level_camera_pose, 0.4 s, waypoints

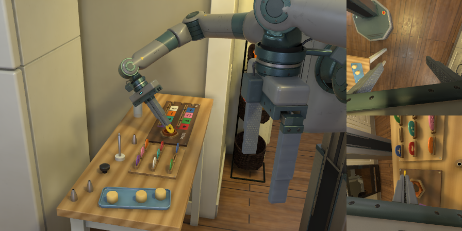R -10 662 1345, 59 76 -27, -70 64 31, 2. L 154 333 519, 0 100 0, 11 0 -99, 128. Base. Camera 1548, 1 42 91, 100 -3 0
R497666586559576473430564531002 L538583380500600500511500401128 B500500500

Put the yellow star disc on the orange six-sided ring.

R497670599570561463446579529000
